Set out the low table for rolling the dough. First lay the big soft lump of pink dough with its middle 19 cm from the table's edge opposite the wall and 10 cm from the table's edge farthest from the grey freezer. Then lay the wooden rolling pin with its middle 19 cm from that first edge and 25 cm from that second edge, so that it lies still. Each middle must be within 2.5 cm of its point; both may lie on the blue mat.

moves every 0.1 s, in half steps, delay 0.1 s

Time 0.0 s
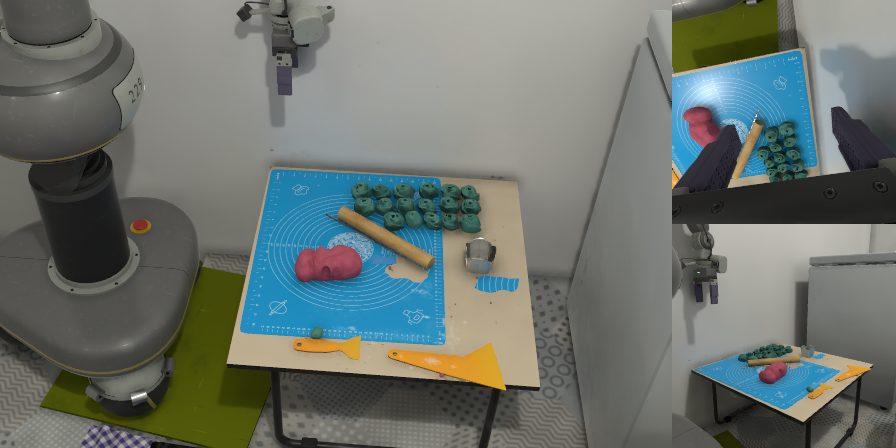C543 R481747629500600500509500600094e451609626

hold
R502504494
R505510482
R512524460500498500500
R520538437500496500500
R526554414500494500500
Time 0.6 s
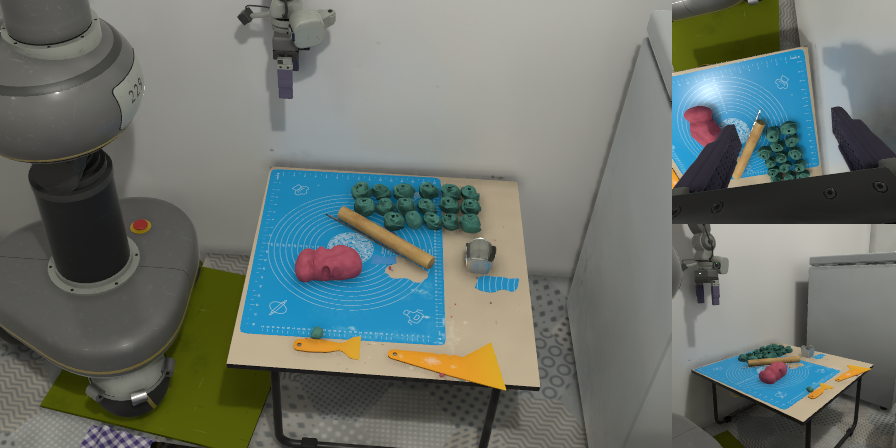C543 R482749625500600500509500600094e455611622

R530564397500494500500
R534568388500492500500
R534570383501492498500
R534570383501490498500
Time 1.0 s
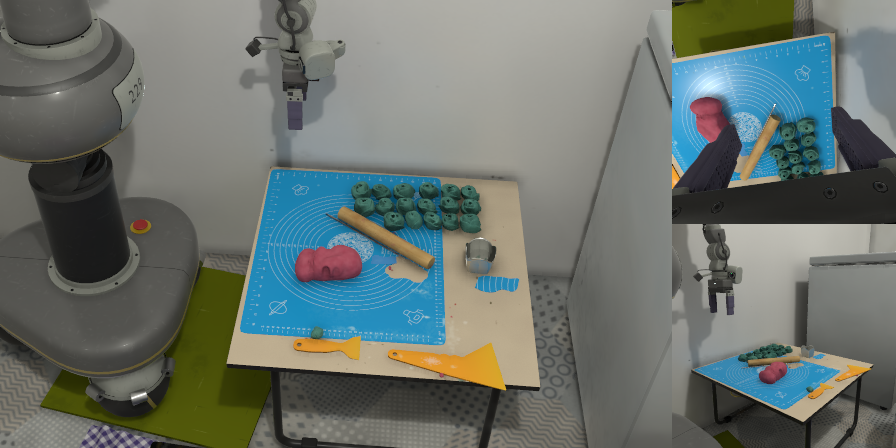C543 R488761606499600500504500600094e465621607

R534570383501490498500
R536570385500490500500
R536570385500490500500
R534572383498492499500
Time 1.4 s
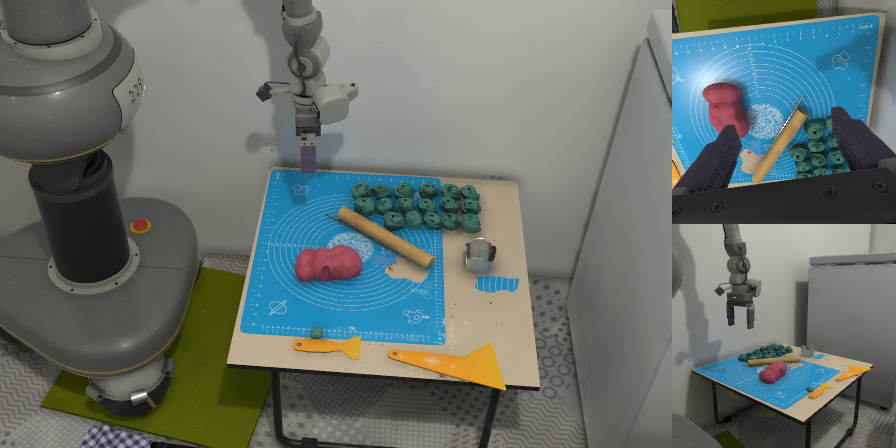C543 R493772589499600500499500600094e471634590

R533572385499492497500
R534574388499492497500
R532576394
R526578414501496498500
